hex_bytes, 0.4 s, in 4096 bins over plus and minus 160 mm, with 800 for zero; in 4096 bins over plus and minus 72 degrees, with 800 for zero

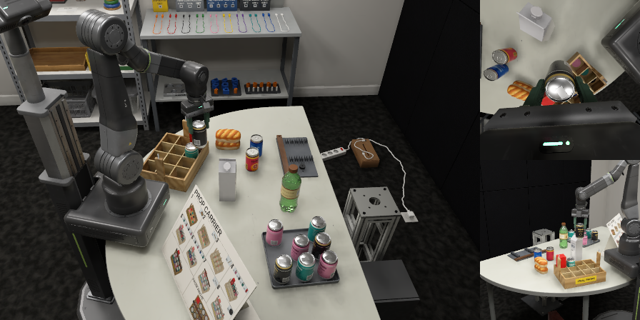R -141 886 1215, 0 100 0, -84 0 -54, 57. Base. Camera 1184, 1 65 76, 100 -2 0

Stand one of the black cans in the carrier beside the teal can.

475932ABF8017FE85E928800800800
